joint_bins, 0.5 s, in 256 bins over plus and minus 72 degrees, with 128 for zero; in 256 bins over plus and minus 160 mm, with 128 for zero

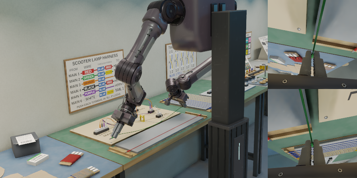R joints 18 30 -77 86 24 -98 -49, 360 -228 844, 14 -65 -75, 99 10 11, 4. L joints -4 45 -54 96 26 -92 -48, 285 365 845, -3 66 -75, -98 -16 -10, 4. Torso joints 918. Base. Camera -939 1242 1442, 75 -62 -24, -65 -76 -5

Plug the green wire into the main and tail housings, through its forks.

125 143 130 149 141 146 141 0 122 140 129 145 143 144 144 0 128 128 128 128
